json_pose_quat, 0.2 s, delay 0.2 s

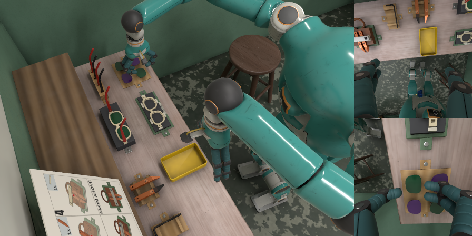R 575 -371 43, -2 -1 -100, 99 16 -2, 39, tips 0 -29 130, 12 28 131, -12 28 131. L 493 116 243, 0 0 -100, 0 -100 0, 126, tips 0 75 145, 12 -74 147, -12 -74 147. Base. Camera 677 396 934, -16 -49 -86, -95 31 0
{"right": {"position": [0.575, -0.371, 0.043], "rotation": [0.004, -0.646, -0.763, 0.009], "gripper": 0.039, "thumb": [0.000, -0.029, 0.130], "index": [0.012, 0.028, 0.131], "middle": [-0.012, 0.028, 0.131]}, "left": {"position": [0.493, 0.116, 0.243], "rotation": [0.000, 1.000, 0.000, 0.000], "gripper": 0.126, "thumb": [0.000, 0.075, 0.145], "index": [0.012, -0.074, 0.147], "middle": [-0.012, -0.074, 0.147]}, "base": [0.000, 0.000, 0.000]}

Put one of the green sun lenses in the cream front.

{"right": {"position": [0.577, -0.372, 0.019], "rotation": [0.004, -0.645, -0.764, 0.010], "gripper": 0.040, "thumb": [0.000, -0.029, 0.129]}}
